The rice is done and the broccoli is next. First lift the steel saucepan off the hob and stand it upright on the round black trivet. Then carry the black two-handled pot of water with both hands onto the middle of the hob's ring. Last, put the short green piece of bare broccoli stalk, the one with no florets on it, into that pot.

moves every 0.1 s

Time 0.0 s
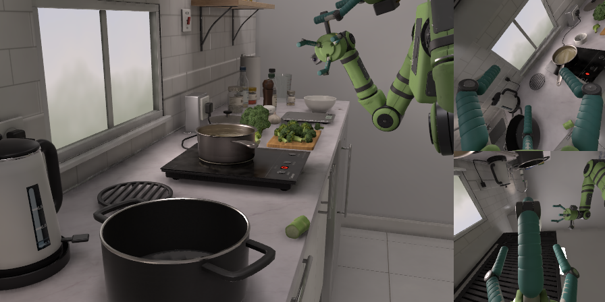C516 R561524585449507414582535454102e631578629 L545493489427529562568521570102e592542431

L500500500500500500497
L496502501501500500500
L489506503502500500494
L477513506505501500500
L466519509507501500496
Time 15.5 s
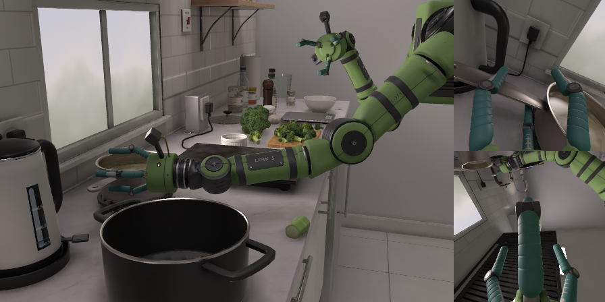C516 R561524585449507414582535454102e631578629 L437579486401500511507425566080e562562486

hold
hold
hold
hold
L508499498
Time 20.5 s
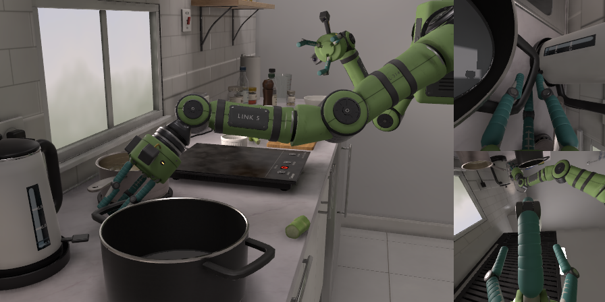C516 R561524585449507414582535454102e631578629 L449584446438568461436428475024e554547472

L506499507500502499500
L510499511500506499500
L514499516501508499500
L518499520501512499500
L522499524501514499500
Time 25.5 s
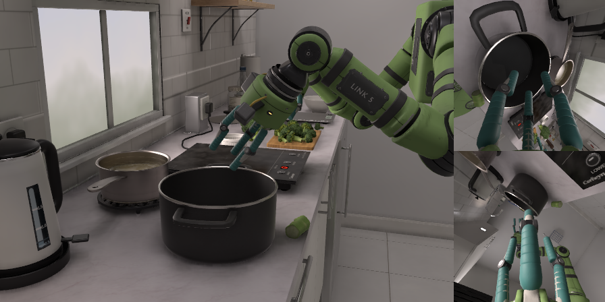C516 R530558539461544419547585524061e604572612 L501559452445580524417446489046e592551437

R475526464516494514500 L483508440510483489500
R475526465516494514496 L481514442509483489500
R474526465516493514500 L479523448508484491500
R474526465517493514496e480485474 L478529455507486492500
R475524467516494513500e482485472 L481530468505490494500
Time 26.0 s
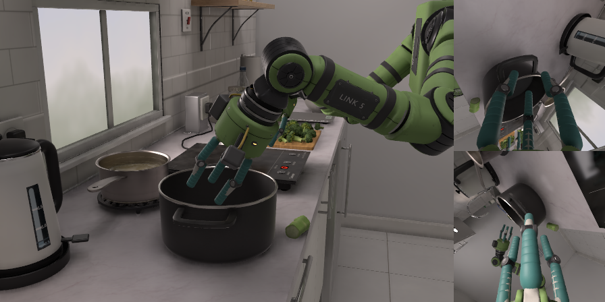C516 R519569523458554427525584548048e595566604 L493566429452584523416462462046e583541435

R478522469515495512500 L485526479502494497500
R482518475512496510500 L492516490500497499500
R487513481509497507500
R492507490505498504500
R496503496502499502497 L500500501
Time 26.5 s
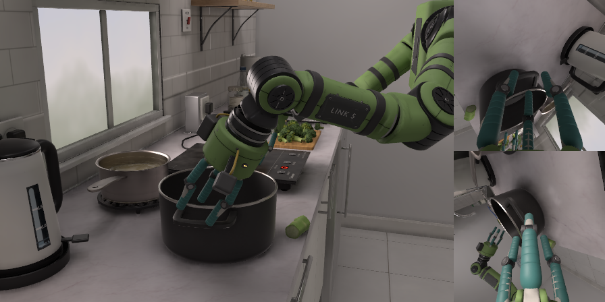C516 R512577513455561434510576564048e589560594 L489572423453585523417466456046e579540436

hold
hold
hold
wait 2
R497504494e497496497 L496507502
R493510488e492491495 L492514504
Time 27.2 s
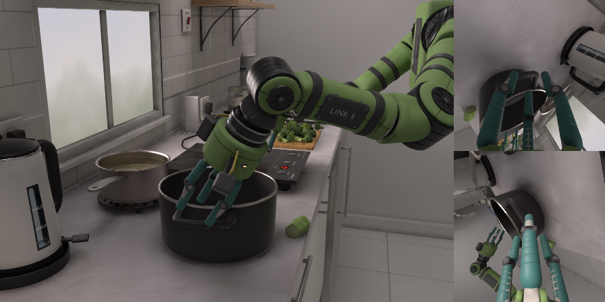C516 R511577512455560434510577564045e589560594 L489573424453585523417466456046e579540437

R488515482e489485491 L488522506
R485518480e488483487 L486525505
R485517481e490484482 L486525505
R488515483500500500494 L488522505500499500493
R492510488 L492515504
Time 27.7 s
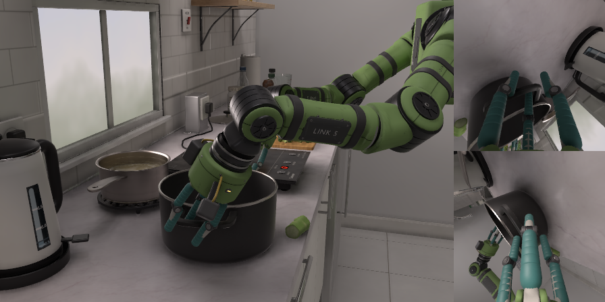C516 R506584504455561434510577564045e584553588 L484583426453585523417466456043e574542441

R496505493500500500484e497493493 L496508502500500500486
Re496494499 L498503502500500500500
R499500498500500500470 L499501502500500500470
R499499499 L499500502
R499501500
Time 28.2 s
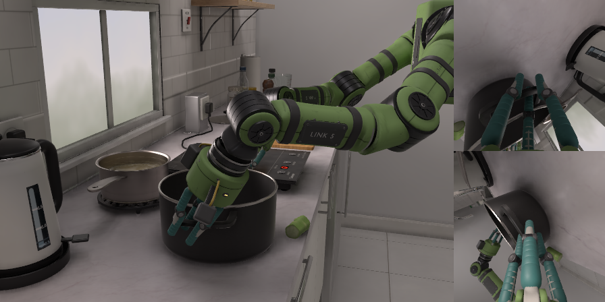C516 R505585502455560434511577563023e583551586 L483585427453585523417466457024e573542442

L499499500
hold
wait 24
R500497500 L499496499
R500493500 L499492499
R500486500 L499485499
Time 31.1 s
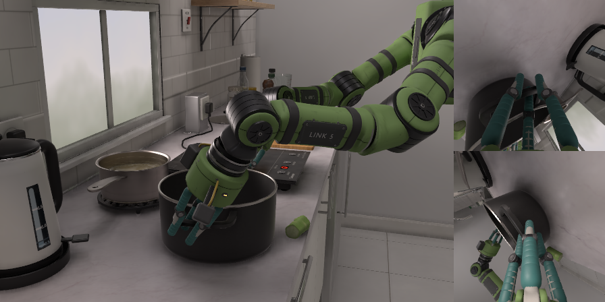C516 R505585502456561434512577563022e583551586 L482585427454585523416466457024e573542442

R500479500 L499478499
R502475500 L501473500
R504476500 L502474500
R504482500 L502480500
R503487500 L501488500
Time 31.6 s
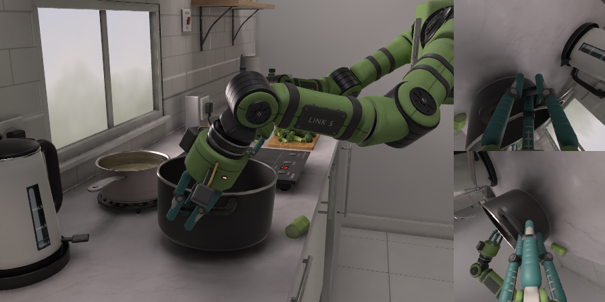C516 R504578502455561435512576564022e581548587 L482578427454585523416466458024e573540441

hold
hold
hold
hold
hold
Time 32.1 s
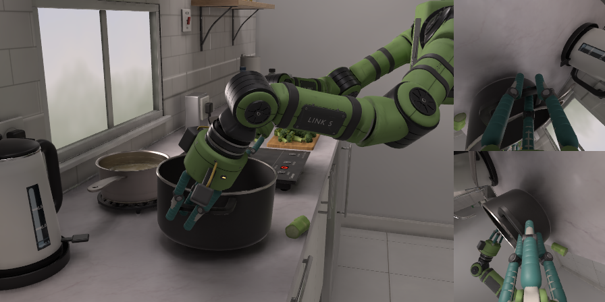C516 R504577502455561435512576563021e581548587 L482578427454585523416466458024e573540441

hold
hold
hold
R505490504 L503487504
R507483509 L505480509
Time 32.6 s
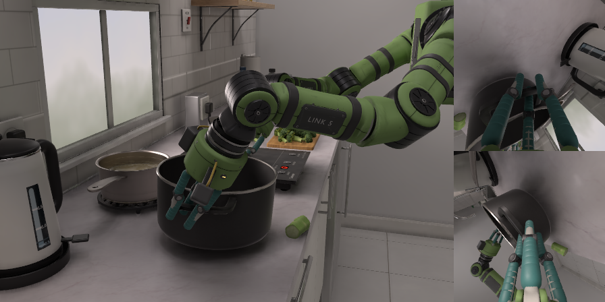C516 R504576502455561435512576563021e581548588 L482577427454585523416466458024e573540441

R513475519500501502500 L507472520500499500500
R518473530500502501500 L509470532500501500500
R523476541500504501500 L508473545500503500500
R525482549500505501500 L508478555501504500500
R527488553500506501500 L506485561501506500500
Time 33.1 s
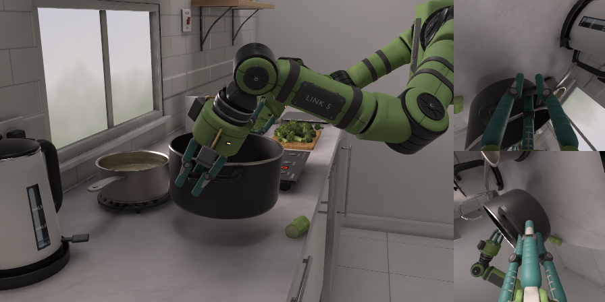C516 R511568514451561437515577563021e583552602 L485569440455586525414466462024e576542440

R527492555500507501500 L505489563501507500500
R527495554500507500500e523517544 L504492564501507500500
R525497554501508500500 L503494564501507500500
R523498554501508500500 L501495564501507500500
R520498553501508501500 L499495565501507500500
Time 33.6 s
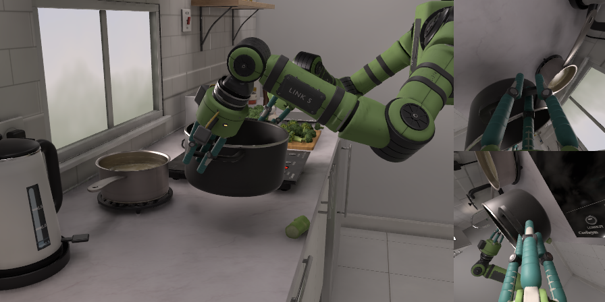C516 R522566540443560444523577560021e593559621 L485567470459586531410466474024e573547445

R517499553501507501500 L496495565501507500500e479509528
R514499552501507500500 L494495564501507500500
R512498551501507500500 L492495563501506500500
R510498550501507500500 L491496563501506500500
R507498549501507500500 L489496562502506500500
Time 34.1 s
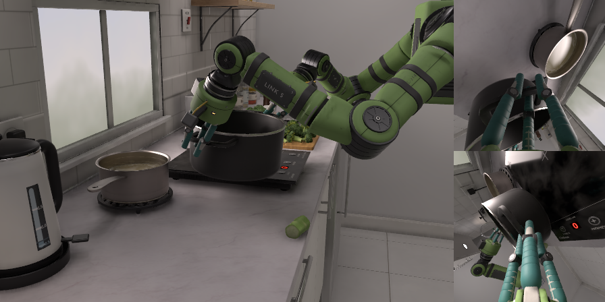C516 R526566562437560451530577557021e604560637 L481567498463586536407465486024e564550457

R505498549501507500500e525497526 L488496562501506500500
R502498549501507501500e524496524 L486495561501506499500
R501499548501507501500e523494523 L485495561501506499500
R499499548501507501500 L484496561501505500500
R499499547501507500500 L485497560501505500500
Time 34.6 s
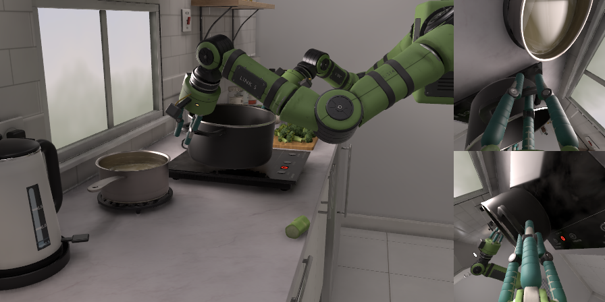C516 R526566583432560459536577553021e614558648 L474568524467586540406466497024e553547475

R499500545501507500500 L486498557501505500500
R499502541501507500500 L487499553501504500500
R499507535501506500500 L489503546501503500500
R500511528501505500500 L492508537500502500500
R500515518 L496513523
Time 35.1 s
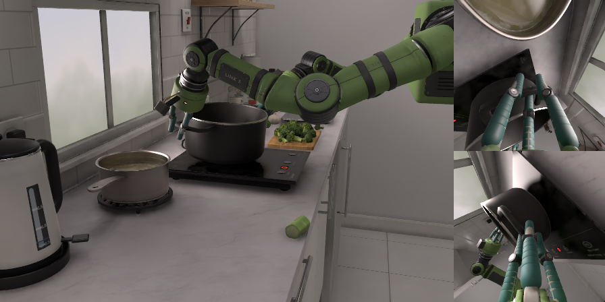C516 R525569598429560464540577550021e622554655 L468570543471585543406465504024e547542492

R501517508 L499515510501499499500
R501516501 L502514501
R502513499 L503511498501498499500
L503508498
R501506499
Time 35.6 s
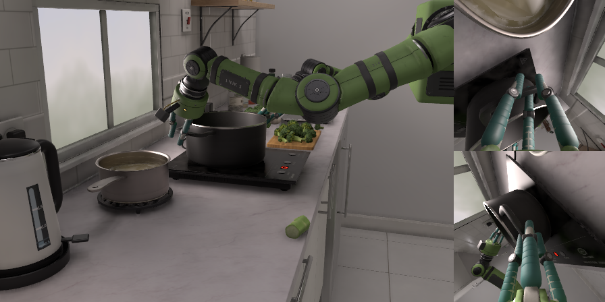C516 R525575600428560465541578548022e625556655 L468574546471585544407465505024e547542494

hold
hold
hold
R500507500502499500524 L501507498500498499522
R501507501 L501506497
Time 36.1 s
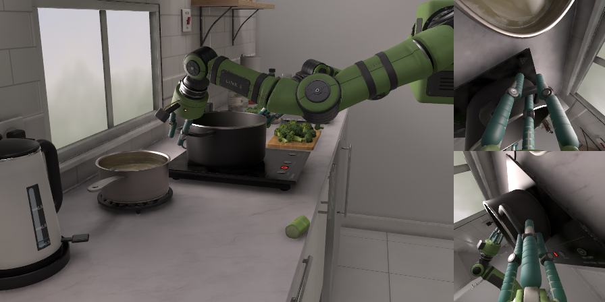C516 R525575600428560465541577549031e625556654 L468575546471585544406465505030e547542494

L501505496
R502502503 L500500496
L501499497
hold
hold
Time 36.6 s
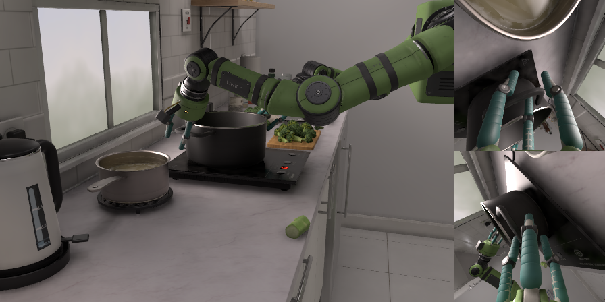C516 R526576600428560466540577550046e626556655 L468575545470585543406466504046e547543493

hold
hold
hold
R505495503 L502492497
R510489505 L505484494
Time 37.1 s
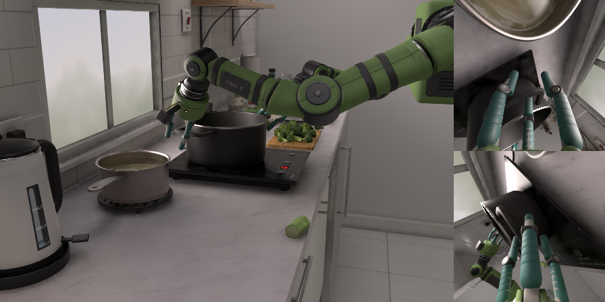C516 R526576601428560466540577550046e626556655 L468575545471585543406466504046e547543493

R517483508 L508473488
R523479510 L513468483499501499503
R528473513 L521473476495504499503
R530468514 L528484470491507499504
R529462514 L534500465486510500500
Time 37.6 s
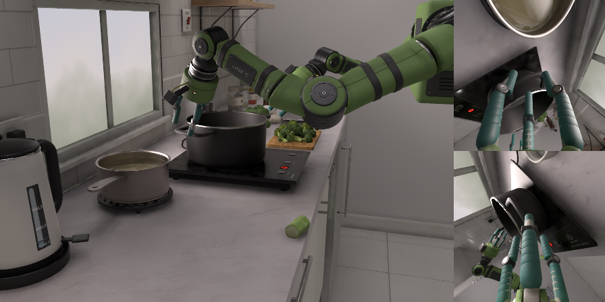C516 R537565606428560466540577550046e634549662 L476564536473588539406466510050e548543486

R526461512 L536510463483513500500
R520465509 L538516462482514499500
R514473506 L538517462481515499504
R507485503 L538517462481514499500e513501465
L537516462481514499500e513493459
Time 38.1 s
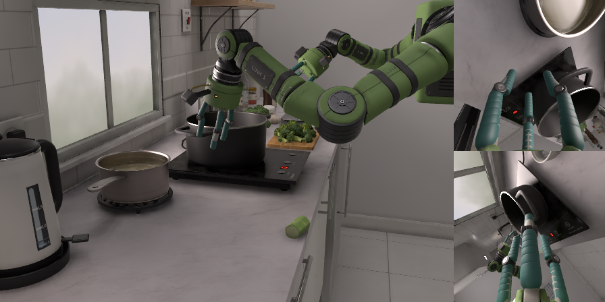C516 R544553609428560466541577550046e640539668 L493570520478596519411473537054e554546471

L538516462481514498500e513485456
L538517462482515498504e515485458
L538517462482515498500e516486462
L538517462482514499500e517485464
L537516462481514499500e517485467
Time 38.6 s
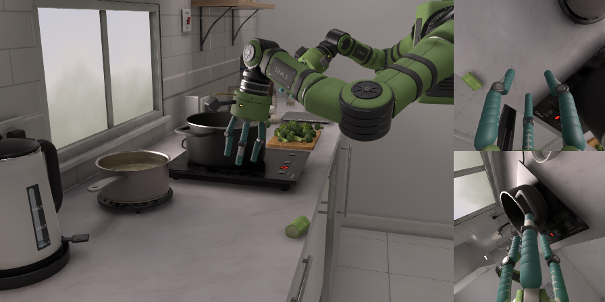C516 R544553609428560466541577550046e640539668 L509577503481598496422487561058e560540454

L537515462481514499504
L537515462481514498500
L537515462482514499500
L537515463482514499500
L536514463482514499504
